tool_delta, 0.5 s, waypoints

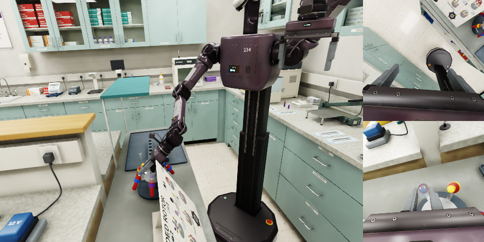R -209 547 795, -74 62 -25, -16 21 97, 24. L 354 76 600, 0 100 0, -72 0 70, 110. Base. Camera 684, -2 36 93, 100 5 0

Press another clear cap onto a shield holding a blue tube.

R498500505500501500491 L500500500500500500500 B500500500
